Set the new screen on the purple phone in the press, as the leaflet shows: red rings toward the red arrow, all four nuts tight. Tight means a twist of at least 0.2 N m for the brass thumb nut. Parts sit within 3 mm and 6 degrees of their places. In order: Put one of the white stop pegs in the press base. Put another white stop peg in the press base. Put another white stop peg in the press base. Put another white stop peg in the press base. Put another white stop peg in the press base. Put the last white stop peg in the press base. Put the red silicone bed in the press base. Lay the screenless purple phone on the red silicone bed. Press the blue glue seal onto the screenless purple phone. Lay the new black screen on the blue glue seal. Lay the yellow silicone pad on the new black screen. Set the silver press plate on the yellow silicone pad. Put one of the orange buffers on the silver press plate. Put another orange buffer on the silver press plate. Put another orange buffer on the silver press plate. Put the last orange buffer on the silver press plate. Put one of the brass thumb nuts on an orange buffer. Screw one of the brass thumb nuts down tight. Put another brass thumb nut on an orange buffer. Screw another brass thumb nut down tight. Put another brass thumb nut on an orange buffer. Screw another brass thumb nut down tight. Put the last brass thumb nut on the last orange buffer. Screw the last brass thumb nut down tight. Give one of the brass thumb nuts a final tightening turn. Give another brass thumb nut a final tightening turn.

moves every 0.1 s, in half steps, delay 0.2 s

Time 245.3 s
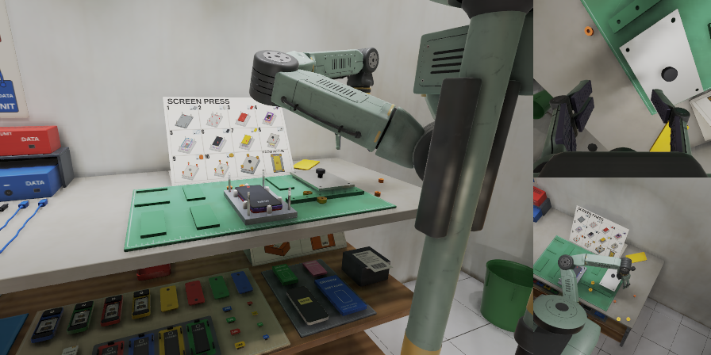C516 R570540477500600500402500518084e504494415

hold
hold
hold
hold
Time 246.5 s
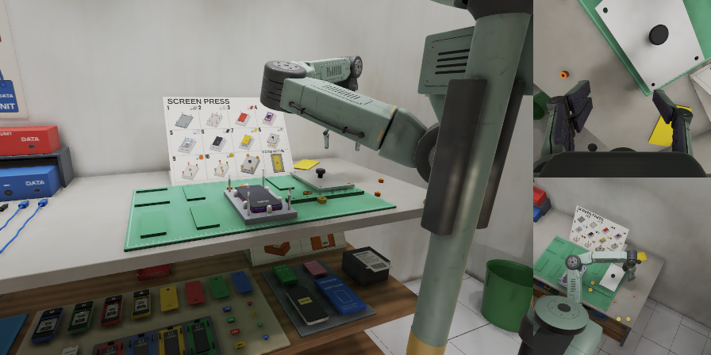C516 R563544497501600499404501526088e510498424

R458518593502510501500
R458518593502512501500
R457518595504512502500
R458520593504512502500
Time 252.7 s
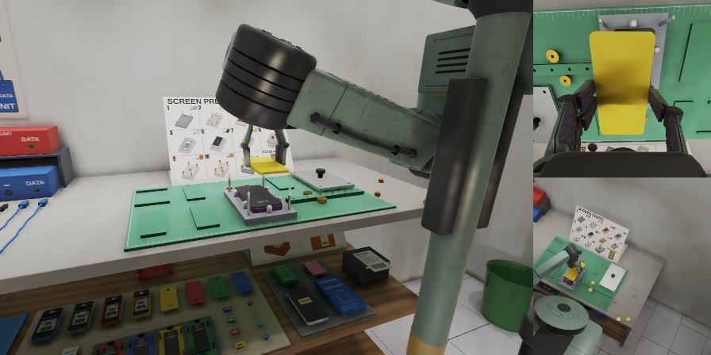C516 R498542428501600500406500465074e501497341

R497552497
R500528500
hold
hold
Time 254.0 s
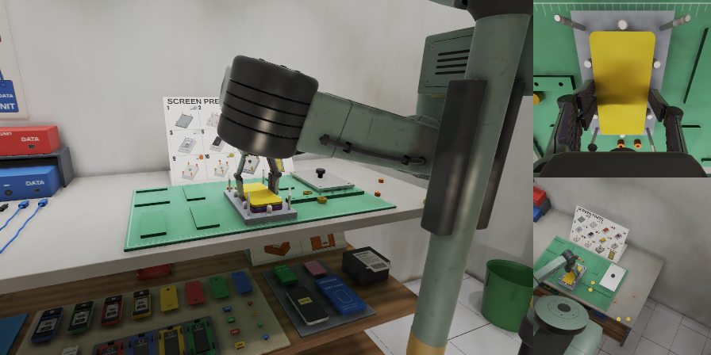C516 R496559425501600500407501463074e502505335

R500498500500500500514
R500500500500500500510
hold
hold
hold
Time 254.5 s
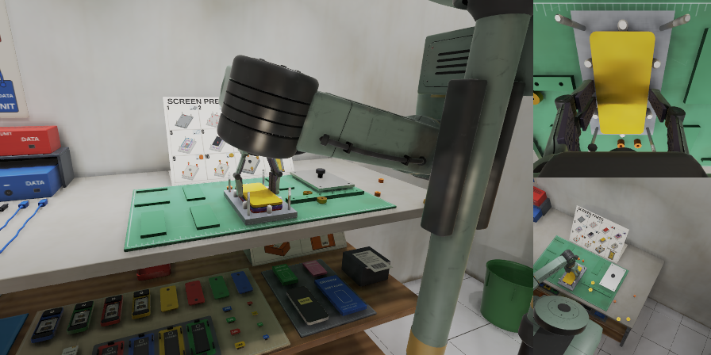C516 R496559425501600500407501463080e502505335

hold
R502478501
R508458507500506500461
R530450534500528500500
R553456560500550500500
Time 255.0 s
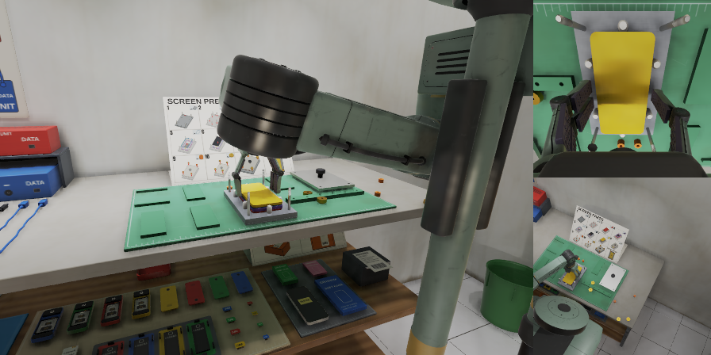C516 R496557425501600500407501463084e502504335

R567462575500560500500
R572466579500566500500
R572480579500566500500
R575494582500568500500
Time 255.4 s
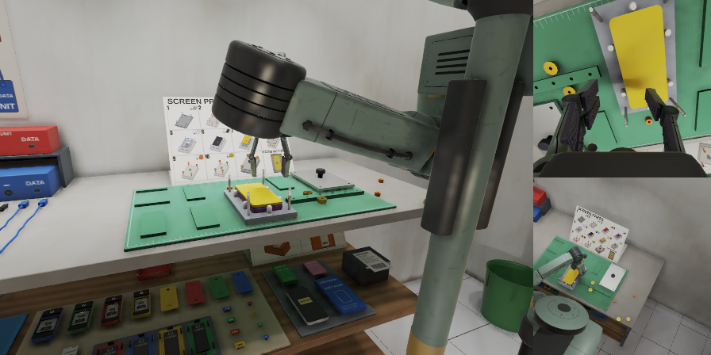C516 R506548435500600500400500493063e498500346

R577506583500568500500
R575512582501568498500
R574514579501568498500
R575516582503568499500
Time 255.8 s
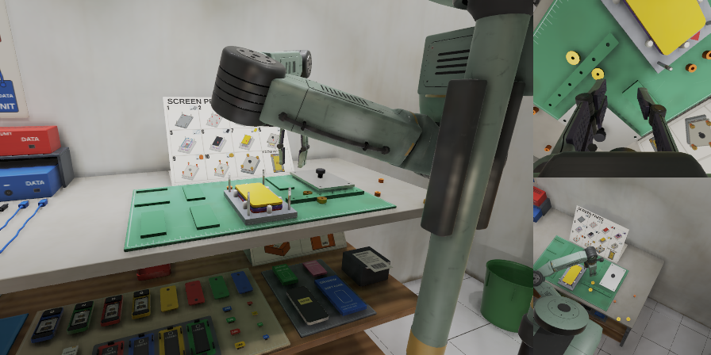C516 R521545452500600499409500541045e494499368

R575516582503566499500
R569514575502562501500
R555510561500552500500
R537506541502536501500
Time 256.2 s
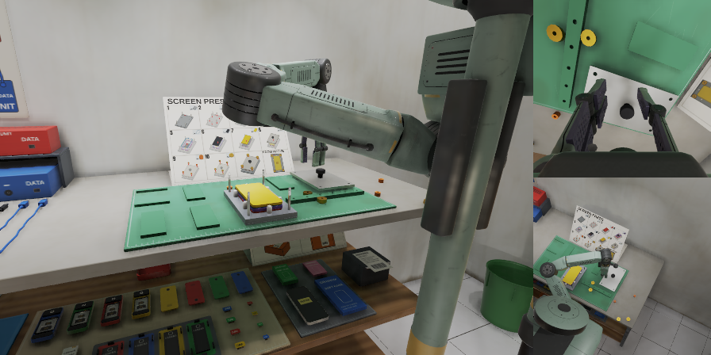C516 R537549469500600499439501579045e495502391

R520504521503518499500
hold
hold
R498500499500500500500
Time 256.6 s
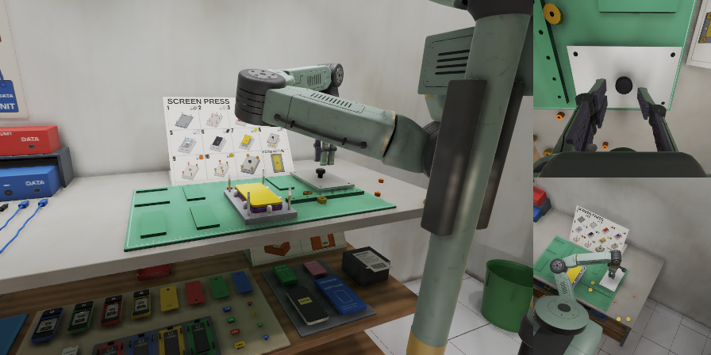C516 R546550478500600499464500593045e498503404

hold
hold
R498516499504498501500
R496534500507498503500
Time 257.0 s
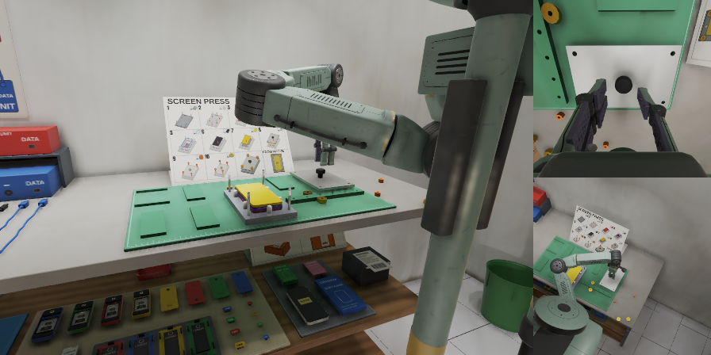C516 R546550478500600499464500593045e498504404

R496542500
R498534499
R501520498
R500506500
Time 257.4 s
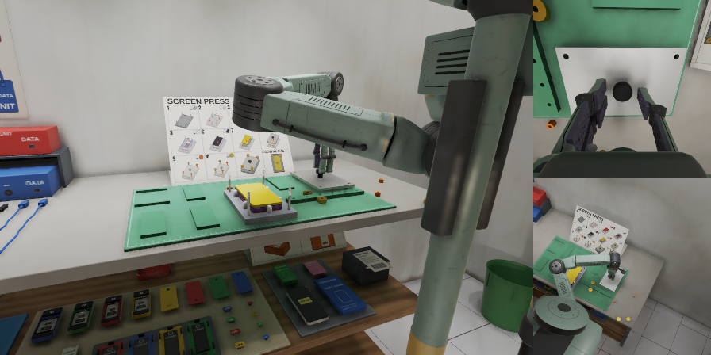C516 R545557478499600503463497593045e497506402

hold
R500500500501500498467
hold
hold
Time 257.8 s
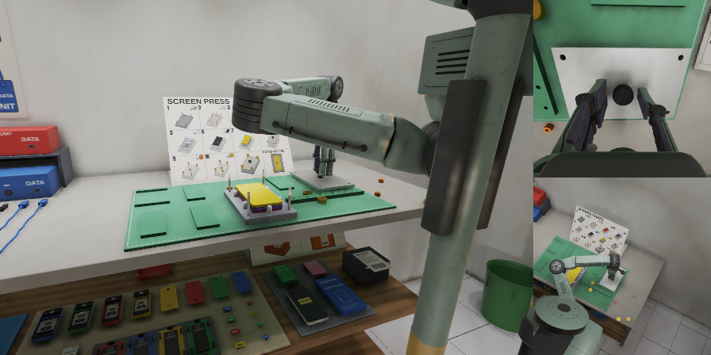C516 R545558478499600503463497593045e496507402

hold
hold
hold
hold
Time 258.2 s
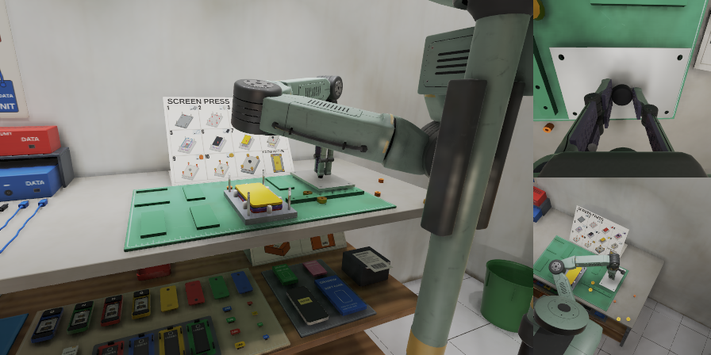C516 R545558478499600503463497593029e496508401

hold
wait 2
R494480493
R484462481
R463450459
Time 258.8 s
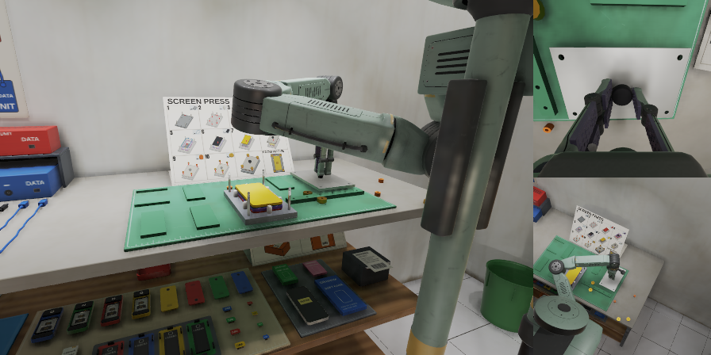C516 R545558478499600503463497593029e496508401

R444448436499500502500
R429448424e488472400
R428450421e498460393
R429452420e502470393
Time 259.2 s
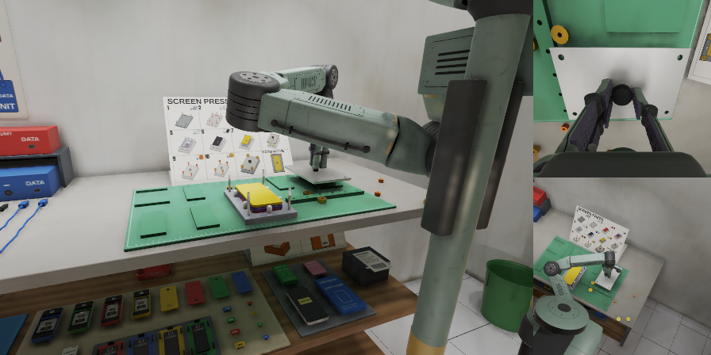C516 R538550471499600503463497593029e494505391

R431456420499500502500e506484401
R425462418e517474395
R424470415497500501500e521478394
R422480415e520498402
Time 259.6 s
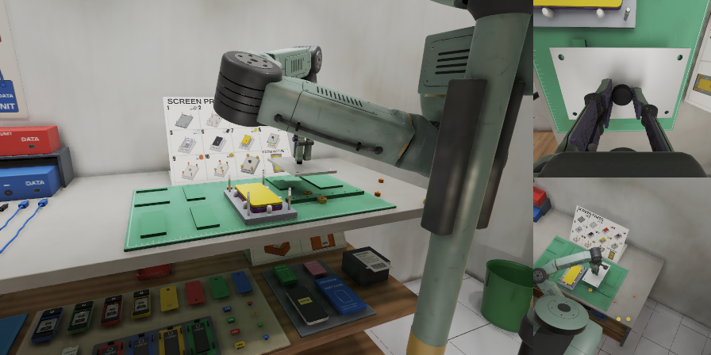C516 R523541454498600503463496593029e494500369

R423488417499500502500e527498407
R424492415e536488407
R431494420e533496425
R450506443497498501500
